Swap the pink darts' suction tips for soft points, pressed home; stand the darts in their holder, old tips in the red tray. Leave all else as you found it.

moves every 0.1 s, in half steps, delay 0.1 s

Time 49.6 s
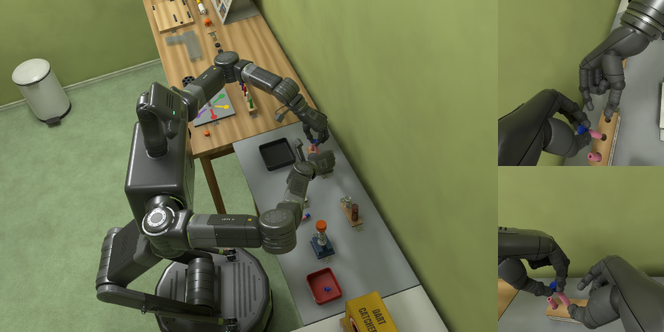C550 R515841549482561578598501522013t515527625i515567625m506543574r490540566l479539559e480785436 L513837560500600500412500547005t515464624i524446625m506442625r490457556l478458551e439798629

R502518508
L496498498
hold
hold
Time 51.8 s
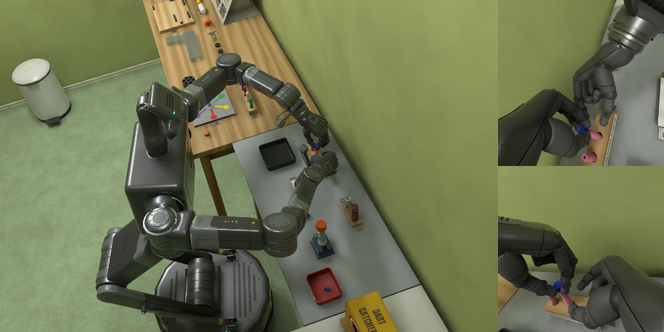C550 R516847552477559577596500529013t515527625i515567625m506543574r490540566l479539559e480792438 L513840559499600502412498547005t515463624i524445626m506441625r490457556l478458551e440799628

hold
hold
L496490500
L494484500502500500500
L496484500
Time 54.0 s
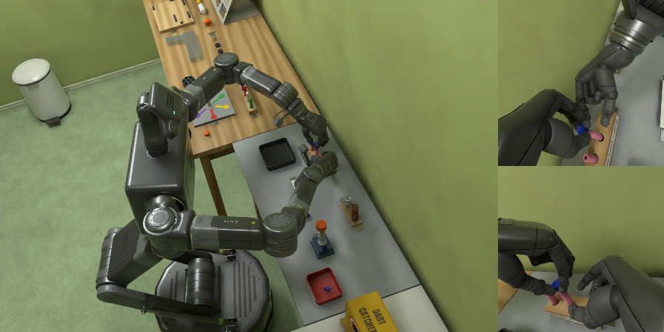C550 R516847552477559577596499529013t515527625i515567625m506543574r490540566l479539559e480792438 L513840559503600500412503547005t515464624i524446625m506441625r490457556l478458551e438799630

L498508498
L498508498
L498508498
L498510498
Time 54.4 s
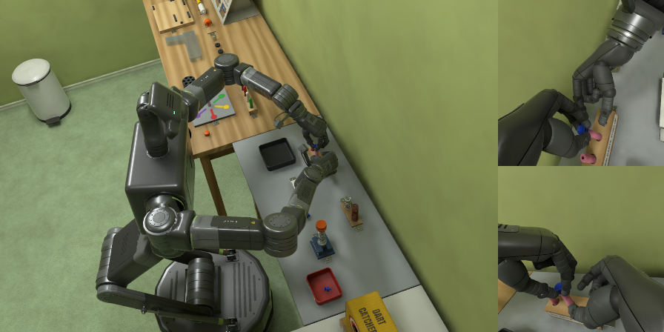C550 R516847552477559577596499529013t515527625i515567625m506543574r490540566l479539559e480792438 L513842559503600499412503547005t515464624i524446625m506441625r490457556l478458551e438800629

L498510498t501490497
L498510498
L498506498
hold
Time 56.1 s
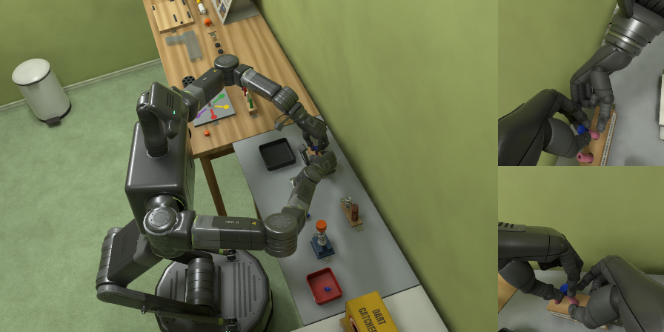C550 R515850556476559577596500529013t515527625i515567625m506543574r490540566l479539559e480796440 L513844560503600499412503547005t515464624i524446625m506442625r490457556l478458551e437801630

R493512518e497526512
R496506510
hold
hold
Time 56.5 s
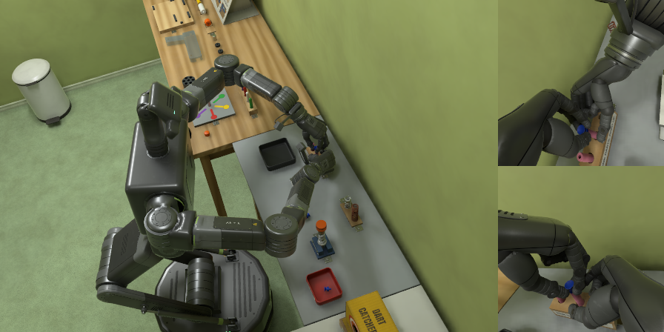C550 R514852559477559578596500529013t515527625i515567625m506543574r490540566l479539559e480801443 L513844560503600499412503547005t515464624i524446625m506442625r490457556l478458551e437801630

Rt500504500i500497500
Rt499506500i500495500
Rt499506500
Rt500506500i501494500
Rt500506500i500495500
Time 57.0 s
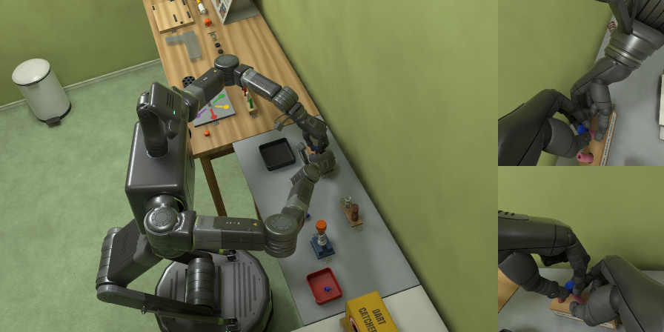C550 R514852559477559578596500529007t515532625i515563626m506543574r490540566l479539559e480801443 L513844560503600499412503547005t515464624i524446625m506442625r490457556l478458551e437801630

Rt500506500i500495500
Rt500501499i500494500
Rt501510497i501492497r500500499
Rt502518493i503484493m500500497r500500497l500500498
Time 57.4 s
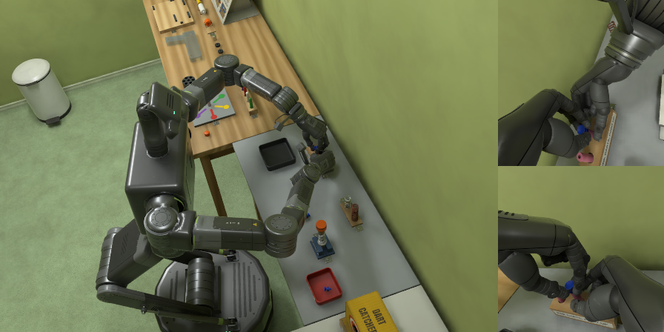C550 R514852559477559578596500529002t515534625i516559626m506543574r490540566l479539559e480801443 L513844560503600500412503547005t515464624i524446625m506442625r490457556l478458551e437801630

Rt503526490i504478490
Rr500500497l501500497
Rm501500497r500500497
Rm501500497l501501498
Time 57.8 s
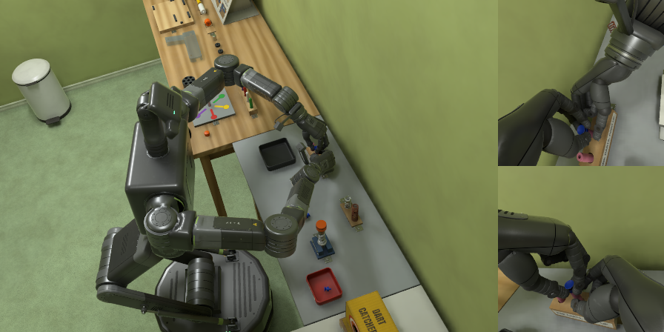C550 R514852559477559577596500529000t515536625i519557626m506543571r490540563l479539557e480801443 L513844560503600499412503547005t515464624i524446625m506442625r490457556l478458551e437801630

Ri501478490m500500497r500500497l500500498
Rm500500497l500500498
Rt504524490m500500497r500501497l500500498
hold
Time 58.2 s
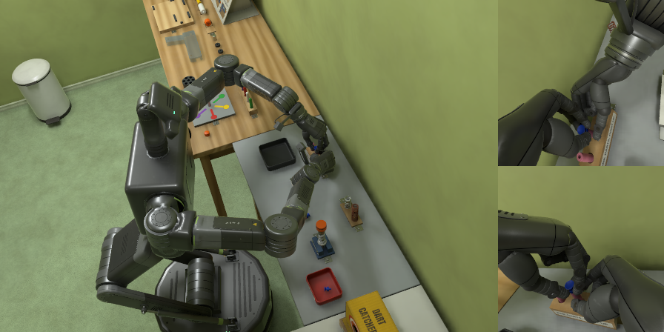C550 R514852559476559578596500529000t514536625i516557625m506543568r490540560l479540554e480801443 L513844560503600499412503547005t516464624i524446625m506442625r490457556l478458551e437801630

Ri504479490m500500497r500501497l500501498 Lt501487496i499505498m500508496
R498500498 L498494498t502480493i498509497m499511495
R498502498 L498490498t502479492i498509496m499512494
R498504498m500501499r500501499l500501499e498514500 L498486498
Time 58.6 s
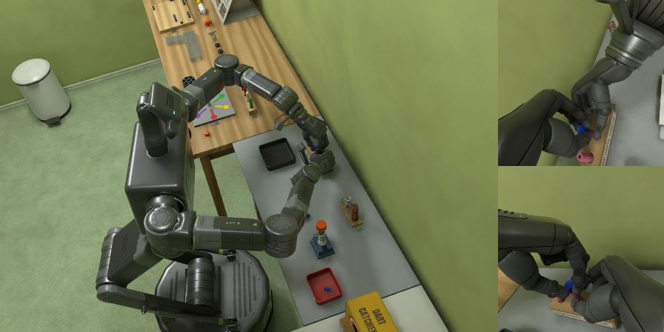C550 R514852559477559578596500529000t516536624i518558625m507543564r490541557l478541552e480801443 L513844560503600500412503547003t516463624i524446625m506442625r490457556l478458551e437801630

Re498516500 L498484498t501480492i498509497m500513494
R498506498 L498482498
R498506498t502523491i501478490m500501499r500501499 L498480496i498506498m500514493
R498508498e496518500 L498484498t500483493i498507497m500514493
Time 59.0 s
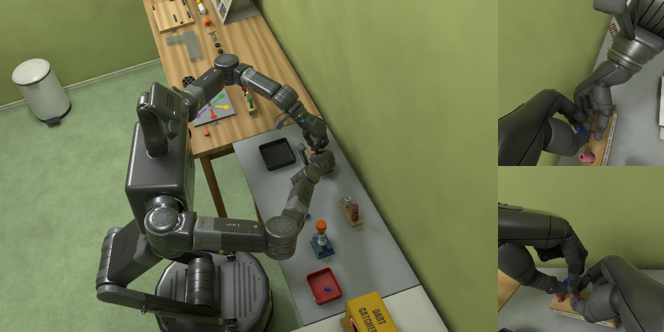C550 R514853559476559578596500529000t517537624i519558625m507544563r490542557l478542551e479803442 L513842560503600499412503547000t517460623i523451624m505441625r490457556l478458551e438801630

Re496518500 L498490498
L498492498
L498494498
hold
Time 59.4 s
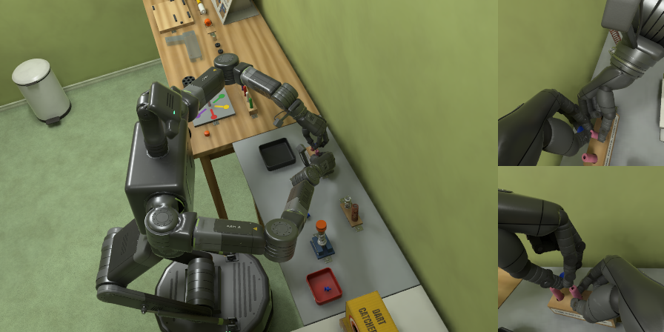C550 R514854559477559578596500529000t516536624i516558625m507545562r490542556l478542551e479806442 L513840559503600500412503547000t517460623i523451624m506441625r490457556l478458551e438800630

hold
Rt501512496i502489496
Rt500501500i500499500 Lt498483493i498506497m499513493
Rt500499500i500501500
Rt500498500i500501500
Rt500498499i500502499 Lm500514492
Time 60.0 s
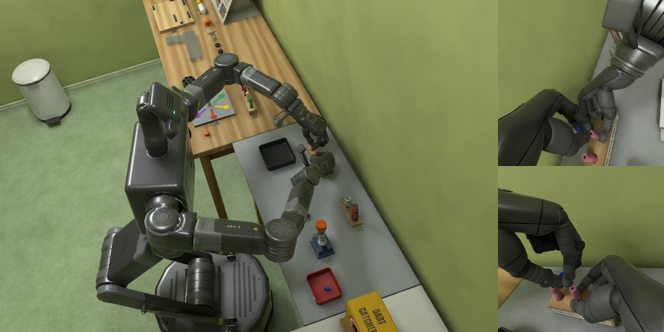C550 R514854559477559578596500529003t516534625i516560626m507545562r490542556l478542551e479806442 L513840560503600500412503547000t516460623i523452624m505442625r490457556l478458551e438800630

Rt500498500
Rt500491500i499508500m500499504r500500503l501498502
Rt500493500r500499504l501497503
Ri500505501m500499508r500498508l500498505
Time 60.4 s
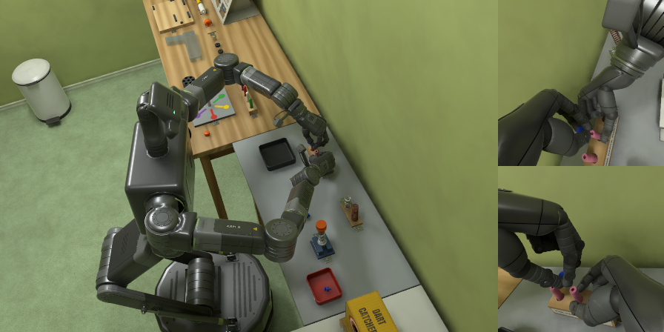C550 R514854559477559578596500529010t516529625i515565625m507544564r490542557l478540552e479806442 L513840560503600500412503547000t516460623i523452624m504442625r490457556l478458551e438800630

Ri500501500m500500505l500499504
Rm500500503 Lt497484493m501513493
Rm500500502r500500502l501500502
Rm500500502r500500502l501500503
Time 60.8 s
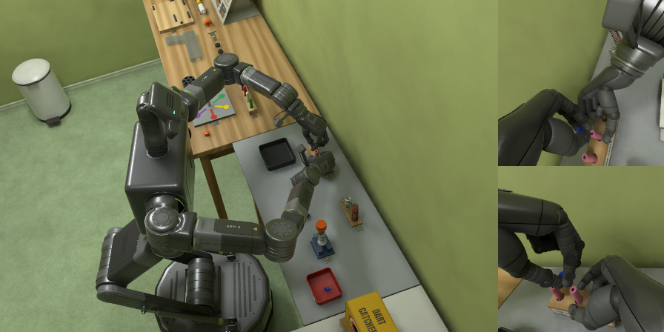C550 R514854559477559578596500529015t516526624i515568625m507544570r490540564l478539557e479806442 L513840560503600500412503547000t516461623i523452624m505442625r490457556l478458551e438800630

Rl501500503
R503490488m499500502l500500503
R508474468m499500502l500501503
R517460443496504500500l500501501 L494488490500500498500
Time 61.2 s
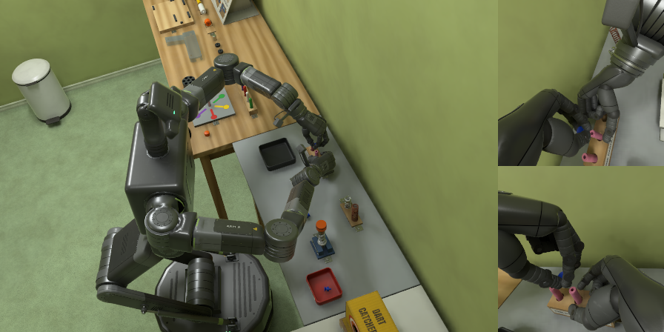C550 R515853558477559578596500529015t515526624i515568625m506544572r490540566l479539560e479805442 L513840560503600499412503547000t516461623i523452624m505442625r490457556l478458551e438800630

R524452423492510502500m500500502l500500499 L489472477500502498500
R529450409486518505500 L478468451498504496500
R533448400482524507500 L464480418498504494500
R535448396478528509500 L451498393496504492500e542508468
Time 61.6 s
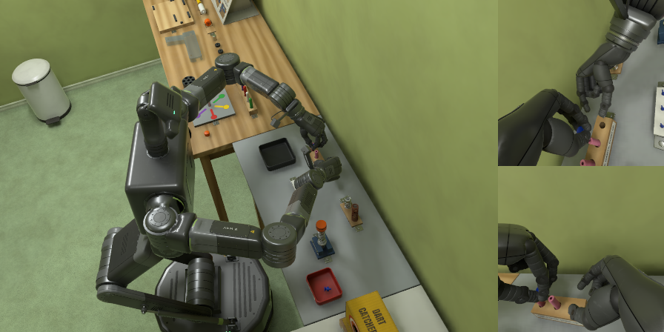C550 R520845543482563575598504520015t515526624i515568625m506543574r490540566l479539560e479795432 L511836554505600499413505548000t516461623i523452624m505442625r490457556l478458551e439799629

R537448394476528509500 L446504383496506492500t496484493
R535448396476528509500e478404465 L448504385496506492500
R537446396476528507500 L448504383496506490500
R537446394478528507500 L448506383497508488500
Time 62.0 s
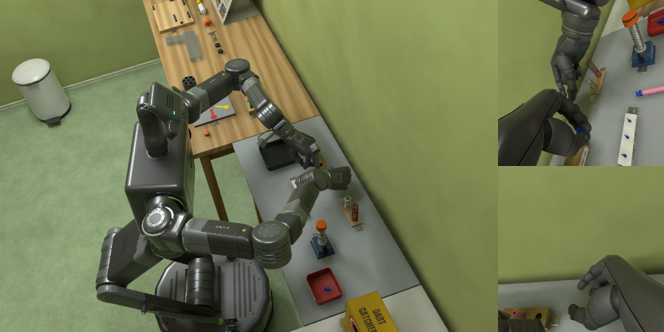C550 R528835522492573567599511500015t515526624i515568625m506543574r490540566l479539560e475777422 L501837532510599496415511551000t515461623i523452623m505442625r490457556l478458551e448802622

R537448396478528509500 L448510383495510486500
R537448396478528509500 L448512383495510486500
R537448398476528509500e475450483 L450514383493510484500e552538410
R532454409480524507500e479460487 L452512385493512482500
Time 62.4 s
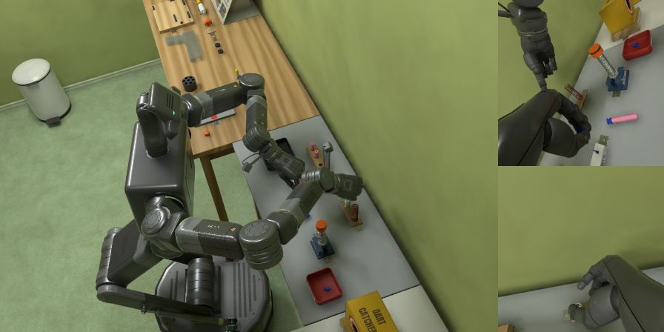C550 R536826502499582557597515479015t515526624i515568625m506543574r490540566l479539560e470765416 L492839509519598492419520556000t515461623i523452623m505442625r490457556l478458551e459809608

R526460429484520505500 L454514386493512482500
R516476453488514503500 L460512382495512484500
R507488478 L472510378495510486500e530530385
L486508379495508488500e524520385
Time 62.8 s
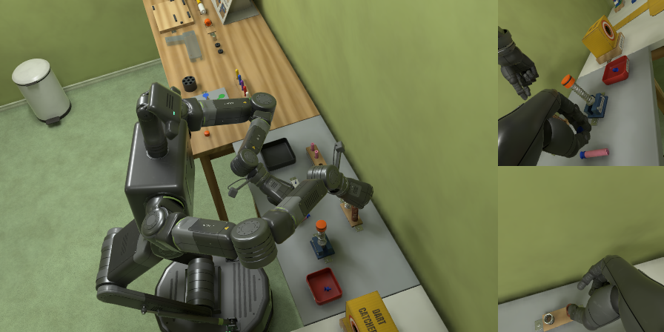C550 R540820488503588548593516466015t515526624i515568625m506543574r490540566l479539560e466759414 L484842486529595487427531561000t515461623i523452623m505442625r490457556l478458551e467816588

L498504380495508488500e517512389
L510502378496506490500e511508390
R498496502 L518500379496506492500e505502392
L530500383496504494500e499496400
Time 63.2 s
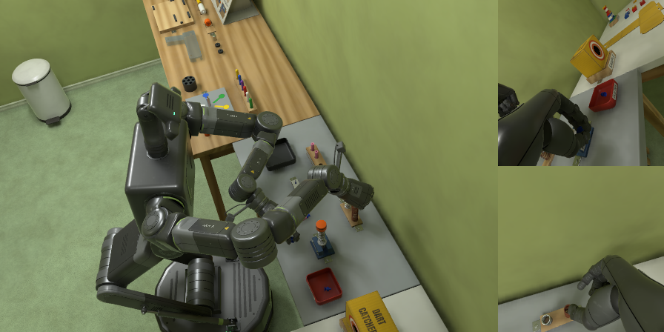C550 R541820488503588547593515466015t515526624i515568625m506543574r490540566l479539560e466759414 L485843462535592483432538563000t515461623i523452623m505442625r490457556l478458551e471819565

L543504390496504494500e494494410
L563508401e494490422
L580514418t496484494e493490434
L579520442e492494452
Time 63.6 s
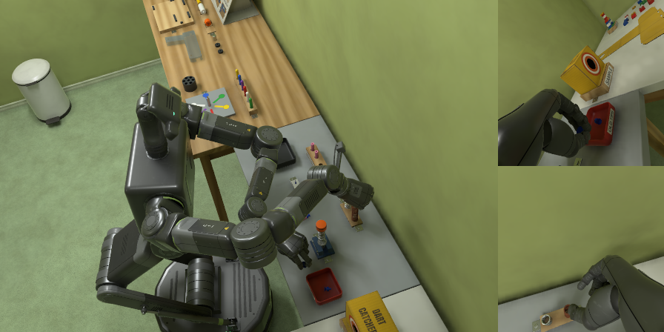C550 R541820488503588548593515466015t515526624i515568625m506543574r490540566l479539560e466759414 L494845441537591481435540564000t515461623i523452623m505442625r490457556l478458551e471817547

L558528469e491504472
L529528487e493510490
L510518498
hold
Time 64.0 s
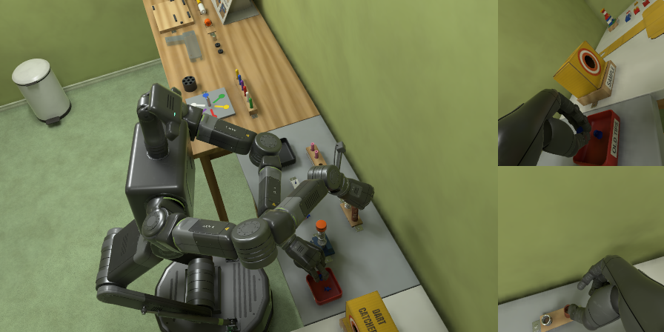C550 R541820488503588548593515466015t515526624i515568625m506543574r490540566l479539560e466759414 L504850434537591481435541564000t514462624i523453623m505442625r490457556l478458551e469817539

hold
hold
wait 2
R498496504 L500496504
L500496506
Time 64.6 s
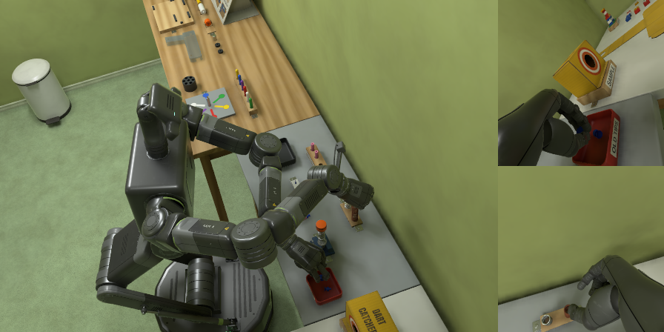C550 R541820488503588548593515466015t515526624i515568625m506543574r490540566l479539560e466759414 L504850434538591480435541564000t514462624i523453623m505442625r490457556l478458551e469818539

hold
R498498504 L498498504
hold
hold
L496512502
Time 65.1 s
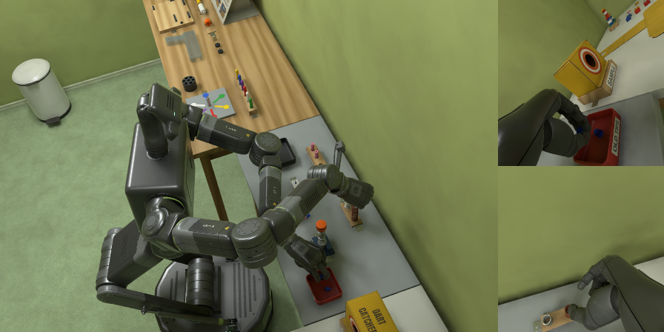C550 R541820489503588548593515466015t515526624i515568625m506543574r490540566l479539560e466759414 L504850435538591480435541564000t514462624i523453623m505442625r490457556l478458551e469818540

L494526504
L492532504
L492526504t497487495i499503498m501511494
L494514502t499496499i500501500m500504499
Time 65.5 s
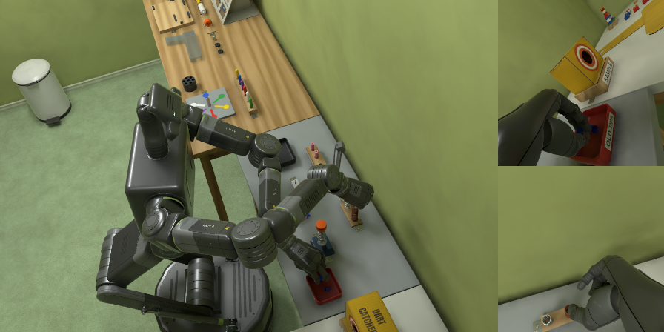C550 R541820489503588548593515466015t515526624i515568625m506543574r490540566l479539560e466759414 L504854435537591480435541564000t514462624i523453623m505442625r490457556l478458551e468821540

Lt500501500i500499500m499500500
L498498502t500501500i500499500m499499500
Lt500502500i500498500m500499500
Lt500502499i500497500m500498499
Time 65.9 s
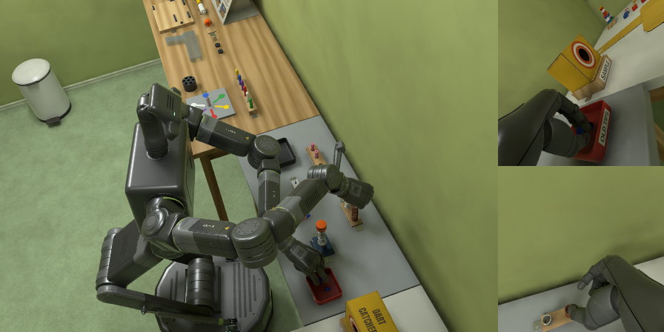C550 R541820489503588548593515466015t515526624i515568625m506543574r490540566l479539560e466759414 L503857435537591480435541564003t514464624i523452623m505440625r490457556l478458551e468822540

Lt500505500i501491501m500495500r500501501l500501501
Lt500507500i501488501m500493499r500503503l500502504
Lt501505501i501488502m501496501r500502506l500501503
Lm501500500l501502504
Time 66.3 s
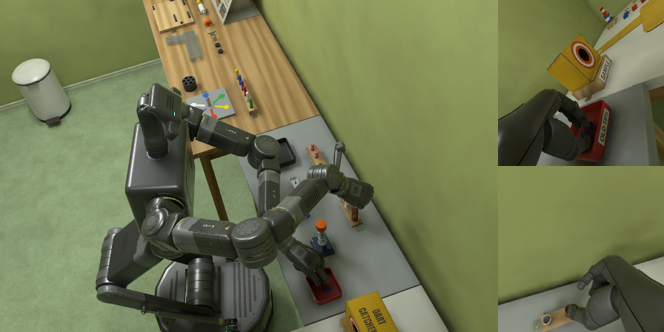C550 R541820489503588548593515466015t515526624i515568625m506543574r490540566l479539560e466759414 L503857435537591480435541564013t514468624i523444624m505435625r490459557l478459552e468822540

L498492502t501503500i500494501m501500500r500500503l501501504
L498470502t500503500i500495500m500499500r500500502l501501504
L494448508i500496500m500498500r500500502e512472507
L477444529498500504500r500500502l500500502e515476527
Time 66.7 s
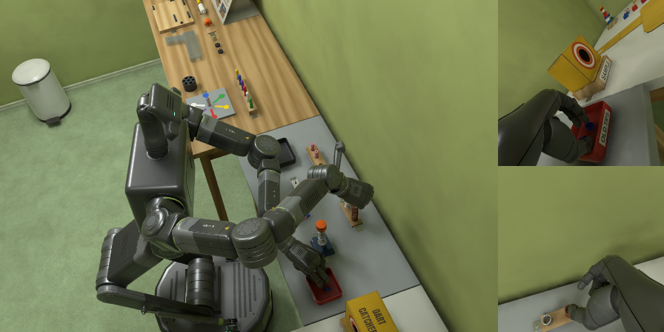C550 R541820489503588548593515466015t515526624i515568625m506543574r490540566l479539560e466759414 L503855435537591480435541564023t515472624i524435625m506434625r490460562l479461558e468821540

L455458554496500508500r500500502e513492553
L438478579493500512500r500500502e508514576
L431490593491500514500e504522588
L437492605491498516500e499522600
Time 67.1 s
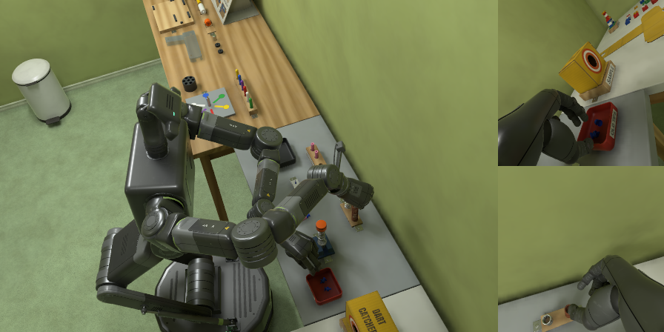C550 R541820489503588548593515466015t515526624i515568625m506543574r490540566l479539560e466759414 L496847444534591478433540563026t515474624i524433625m506432625r490460565l478461559e470819549

L448490614491498516500e493516610
L460486620493498516500e486508619
R494498502 L470484623493498516500e480500627
R472504503496504502500 L486478625491498518500e471490635
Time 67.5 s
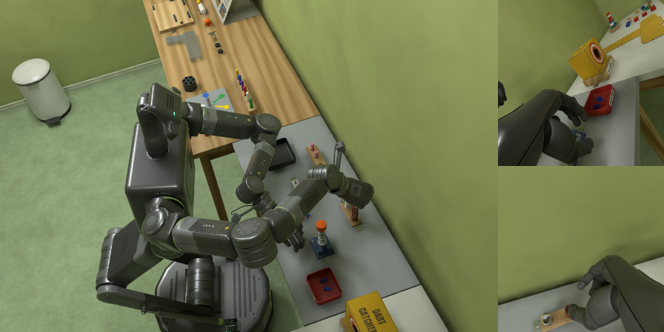C550 R541820489503588548593515466015t515526624i515568625m506543574r490540566l479539560e466759414 L485845464525593473429537560026t515474624i524433625m506432625r490460566l478461560e469823570

R442510503492510504500 L502478624489498521500e463480640
R412518506486516505500 L520474623487498525500e453466642
R396524507484520507500 L536470618485498529500
R389530511482522507500 L553466613482498531500
